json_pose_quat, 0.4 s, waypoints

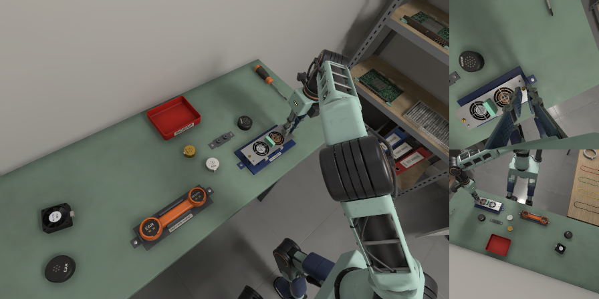R 485 -271 56, 1 0 -100, -35 -94 0, 14. Base. Camera 366 335 722, 27 -47 -84, -71 -68 15
{"arm": {"position": [0.485, -0.271, 0.056], "rotation": [0.001, 0.984, -0.179, 0.004], "gripper": 0.014}, "base": [0.000, 0.000, 0.000]}

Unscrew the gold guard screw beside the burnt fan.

{"arm": {"position": [0.487, -0.270, 0.056], "rotation": [0.000, 0.942, -0.335, 0.001], "gripper": 0.000}, "base": [0.000, 0.001, 0.000]}
